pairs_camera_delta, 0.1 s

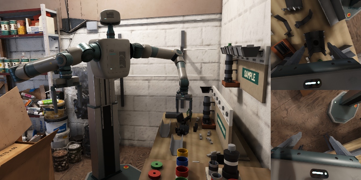R -362 97 1169, 3 98 18, 74 -15 65, 128. L 416 196 1850, 3 98 19, -82 -8 57, 104. Base. Camera 640, -3 -98 -18

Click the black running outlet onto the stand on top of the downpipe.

R: position x=+0 y=+0 z=+0 rotation rx=+0.1 ry=+0.0 rz=+0.0 | L: position x=+2 y=+19 z=+3 | base forward=+0 left=+0 turn_left=+0.0
